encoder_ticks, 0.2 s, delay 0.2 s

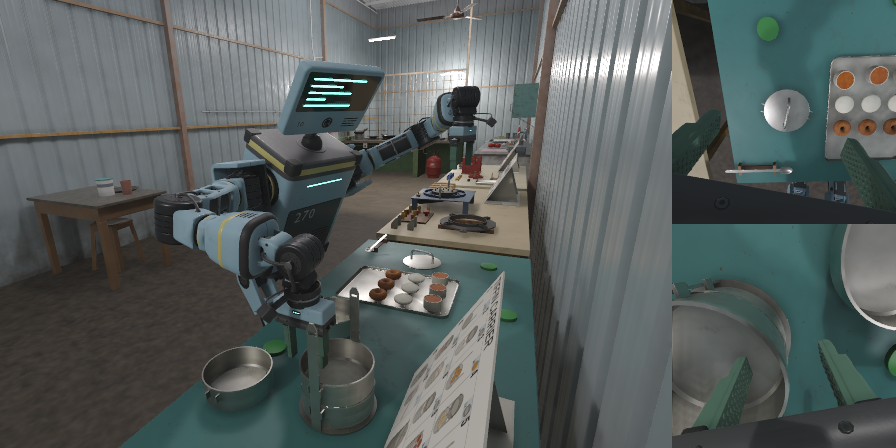R joints 120 65 -102 84 93 -82 98, 529 -469 86, 0 1 -100, -98 -18 -1, 62. L joints 147 47 -92 87 -69 112 -137, 498 306 372, 0 0 -100, 0 -100 0, 110. Torso joints 414. Base. Camera 986 -897 534, -63 72 -28, 76 65 -3
3417,2785,888,3002,3111,1117,3164,62,3726,2587,998,3034,1261,3321,487,110,414,0,0,2048

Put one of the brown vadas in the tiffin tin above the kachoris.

3431,2788,898,3004,3113,1093,3163,62,3726,2588,998,3034,1261,3321,487,110,414,0,0,2048
